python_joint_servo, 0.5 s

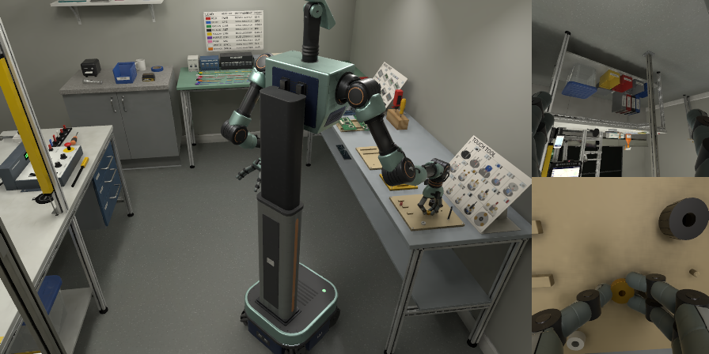R joints -5 36 80 35 -76 33, 382 -480 879, 2 -2 -100, 78 -62 3, 12, tips 0 -16 145, 12 13 146, -12 13 146. L joints -41 7 102 1 -111 84, -28 298 882, -76 10 -65, -14 -99 0, 126, tips 0 75 145, 12 -74 147, -12 -74 147. Torso joints 920. Base. Camera -1138 -912 1964, 60 59 -54, 69 -72 -1
right.servo_j([-0.086, 0.623, 1.398, 0.617, -1.320, 0.575])
right.gripper.move(0.012)
right.move_thumb(0.000, -0.016, 0.145)
right.move_index(0.012, 0.013, 0.146)
right.move_middle(-0.012, 0.013, 0.146)
left.servo_j([-0.711, 0.130, 1.788, 0.026, -1.940, 1.468])
left.gripper.move(0.126)
left.move_thumb(0.000, 0.075, 0.145)
left.move_index(0.012, -0.074, 0.147)
left.move_middle(-0.012, -0.074, 0.147)
torso.move(0.920)
base.move(0.000, 0.000, 0.000)

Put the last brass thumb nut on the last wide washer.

right.servo_j([-0.089, 0.629, 1.463, 0.620, -1.367, 0.445])
right.gripper.move(0.000)
right.move_thumb(0.000, -0.002, 0.139)
right.move_index(0.012, 0.001, 0.141)
right.move_middle(-0.012, 0.001, 0.141)
